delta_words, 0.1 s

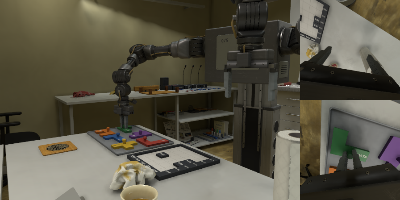R -155 339 1413, 0 100 1, 86 0 -51, 16. L 270 81 684, 0 100 0, 70 0 -71, 110. Camera 1122, 0 13 99, 100 2 0

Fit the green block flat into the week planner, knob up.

R up 17 near 1 tipaway 0 close 16 L right 0 tipaway 0
